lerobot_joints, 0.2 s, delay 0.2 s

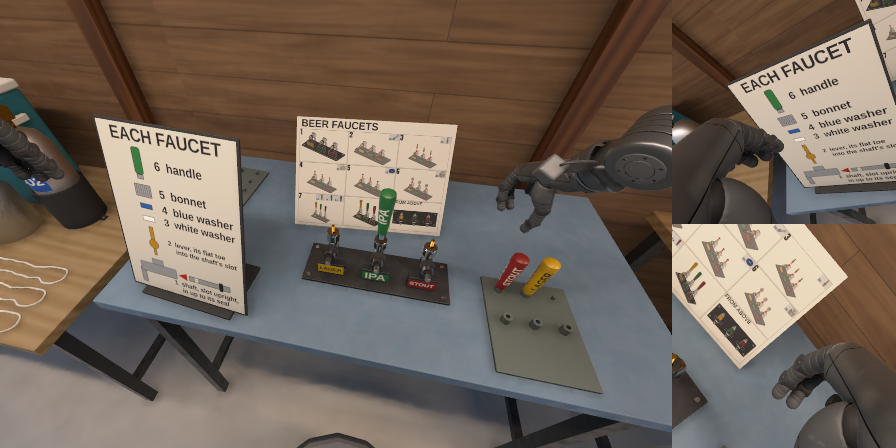R joints 100 91 -91 123 73 -68 35, 394 -400 254, -1 -3 -100, 100 -1 0, 43, tips 15 18 125, 24 76 126, 6 76 125, -10 41 66, -21 39 60. L joints 88 61 -36 127 86 -115 57, 340 269 424, 0 0 -100, -100 0 0, 96, tips 15 12 123, 21 -106 124, 4 -106 125, -13 -107 122, -28 -104 102. Torso joints 385. Base. Head -9 45. Camera 70 -14 619, 69 -11 -71, -16 -99 0
{"right_j1.pos": 99.9, "right_j2.pos": 90.5, "right_j3.pos": -90.9, "right_j4.pos": 122.6, "right_j5.pos": 72.8, "right_j6.pos": -67.8, "right_j7.pos": 35.2, "right_grip.pos": 45, "right_thumb_x.pos": 14.8, "right_thumb_y.pos": 17.6, "right_thumb_z.pos": 124.7, "right_index_x.pos": 24.0, "right_index_y.pos": 76.0, "right_index_z.pos": 125.9, "right_middle_x.pos": 6.2, "right_middle_y.pos": 76.0, "right_middle_z.pos": 125.5, "right_ring_x.pos": -9.6, "right_ring_y.pos": 40.6, "right_ring_z.pos": 66.2, "right_little_x.pos": -21.3, "right_little_y.pos": 39.1, "right_little_z.pos": 59.6, "left_j1.pos": 88.3, "left_j2.pos": 61.2, "left_j3.pos": -36.5, "left_j4.pos": 127.3, "left_j5.pos": 86.5, "left_j6.pos": -114.8, "left_j7.pos": 57.1, "left_grip.pos": 100, "left_thumb_x.pos": 15.1, "left_thumb_y.pos": 12.0, "left_thumb_z.pos": 123.1, "left_index_x.pos": 21.1, "left_index_y.pos": -105.7, "left_index_z.pos": 124.2, "left_middle_x.pos": 4.0, "left_middle_y.pos": -106.2, "left_middle_z.pos": 125.3, "left_ring_x.pos": -12.5, "left_ring_y.pos": -106.9, "left_ring_z.pos": 121.5, "left_little_x.pos": -28.1, "left_little_y.pos": -104.4, "left_little_z.pos": 102.2, "t1.pos": 384.9, "forward.pos": 0.0, "left.pos": 0.0, "turn_left.pos": 0.0, "pan.pos": -9.4, "tilt.pos": 45.5}

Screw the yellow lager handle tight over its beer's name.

{"right_j1.pos": 97.6, "right_j2.pos": 101.8, "right_j3.pos": -96.7, "right_j4.pos": 110.2, "right_j5.pos": 90.0, "right_j6.pos": -54.5, "right_j7.pos": -2.5, "right_grip.pos": 45, "right_thumb_x.pos": 15.0, "right_thumb_y.pos": 18.2, "right_thumb_z.pos": 124.3, "right_index_x.pos": 24.0, "right_index_y.pos": 76.2, "right_index_z.pos": 125.9, "right_middle_x.pos": 6.2, "right_middle_y.pos": 75.3, "right_middle_z.pos": 125.1, "right_ring_x.pos": -9.7, "right_ring_y.pos": 40.6, "right_ring_z.pos": 66.3, "right_little_x.pos": -21.0, "right_little_y.pos": 39.0, "right_little_z.pos": 59.7, "left_j1.pos": 88.4, "left_j2.pos": 61.1, "left_j3.pos": -36.5, "left_j4.pos": 127.3, "left_j5.pos": 86.4, "left_j6.pos": -114.9, "left_j7.pos": 57.1, "left_grip.pos": 100, "left_thumb_x.pos": 15.1, "left_thumb_y.pos": 12.0, "left_thumb_z.pos": 123.1, "left_index_x.pos": 21.1, "left_index_y.pos": -105.7, "left_index_z.pos": 124.2, "left_middle_x.pos": 4.0, "left_middle_y.pos": -106.2, "left_middle_z.pos": 125.3, "left_ring_x.pos": -12.5, "left_ring_y.pos": -106.9, "left_ring_z.pos": 121.5, "left_little_x.pos": -28.1, "left_little_y.pos": -104.4, "left_little_z.pos": 102.2, "t1.pos": 384.5, "forward.pos": 0.0, "left.pos": 0.0, "turn_left.pos": 0.0, "pan.pos": -9.4, "tilt.pos": 45.5}
